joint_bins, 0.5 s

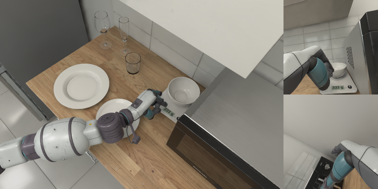R joints -2 14 19 129 5 -35 106, 598 -423 240, 93 37 3, 38 -92 -6, 119, tips 21 -14 152, 30 130 154, 6 130 155. L joints 45 24 -43 84 -19 -35 87, 906 86 116, 68 -33 -65, -73 -29 -62, 0, tips 29 -54 100, 26 -59 154, 9 -54 93. Torso joints 569. Camera 532 -90 835, 41 33 -85, 67 -74 4

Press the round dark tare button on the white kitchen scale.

128 128 128 128 128 128 128 255 128 128 128 128 128 128 128 128 128 140 111 123 99 123 135 125 0 128 128 128 128 128 128 128 128 128 128
